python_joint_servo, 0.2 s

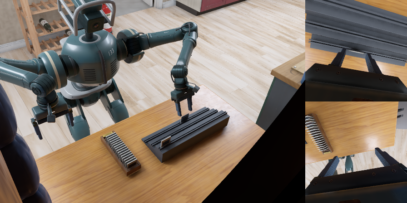R joints -19 127 33 105 -54 89 -148, 394 -326 1005, 0 0 -100, 0 -100 0, 110. L joints 120 61 -123 119 -98 67 -122, 462 272 845, 34 0 -94, 1 -100 0, 59. Torso joints 253. Base. Camera 1162 -457 1772, -60 45 -66, 58 82 3
right.servo_j([-0.338, 2.213, 0.584, 1.835, -0.950, 1.557, -2.585])
right.gripper.move(0.110)
left.servo_j([2.097, 1.072, -2.150, 2.077, -1.708, 1.163, -2.126])
left.gripper.move(0.059)
torso.move(0.253)
base.move(0.000, 0.000, 0.000)

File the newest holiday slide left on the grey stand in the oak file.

left.servo_j([2.063, 1.070, -2.161, 2.078, -1.747, 1.136, -2.108])
